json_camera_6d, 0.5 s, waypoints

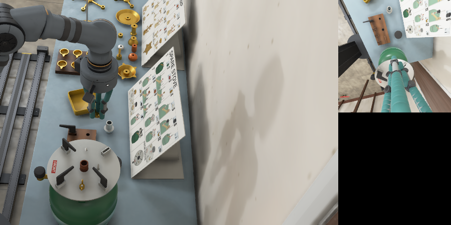R -211 0 1333, -15 64 76, 85 -31 43, 16. Camera 1391, 15 -64 -76
{"arm": {"position": [-0.211, 0.000, 1.333], "rotation": [-0.504, -0.706, 0.497, 0.851, -0.308, 0.426], "gripper": 0.016}}

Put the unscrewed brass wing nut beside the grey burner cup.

{"arm": {"position": [-0.208, 0.029, 1.462], "rotation": [0.076, -0.761, 0.645, 0.988, 0.145, 0.054], "gripper": 0.009}}
